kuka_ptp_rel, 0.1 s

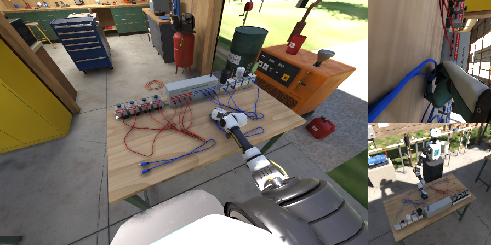R joints 8 35 85 42 -36 -71, 549 -478 3, 55 -50 -67, 68 74 0, 2, tips 18 35 105, 18 61 106, 7 44 69, -9 40 61, -21 40 55. Torso joints 395. Base. Head -22 48. Camera 70 -34 635, 61 -25 -75, -37 -93 0

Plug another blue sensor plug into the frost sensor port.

PTP_REL {A1 -0.09, A2 0.23, A3 0.16, A4 0.11, A5 -0.04, A6 0.14}
GRIP(0.0)
SET_thumb({thumb_x 0.0, thumb_y 1.0, thumb_z -1.0})
SET_index({index_x 0.2, index_y -1.0, index_z -1.0})
SET_middle({middle_x 0.0, middle_y 0.0, middle_z -1.0})
